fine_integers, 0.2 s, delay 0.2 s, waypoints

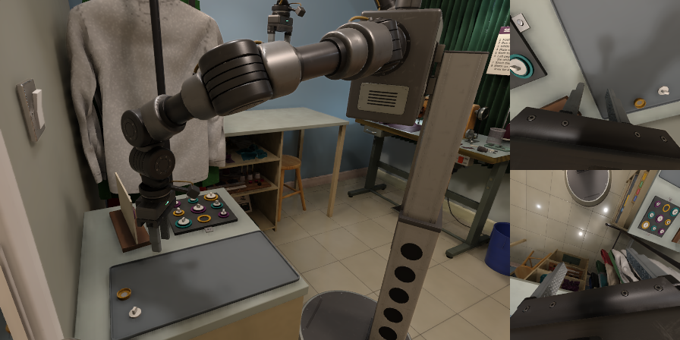R 456 -25 489, 0 0 -100, 0 100 0, 110. L 420 620 64, 0 -1 -100, -40 92 -1, 40. Base. Camera -74 1021 504, 47 -80 -38, -85 -52 3
45594,-2480,48870,3,31413,3,11000,41961,62010,6353,-6454,30708,-95,3991,0,0,0

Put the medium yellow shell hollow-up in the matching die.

45620,-2482,48835,9,31413,-8,11000,40821,67618,6260,-8576,30217,-47,3991,-2,2,-4
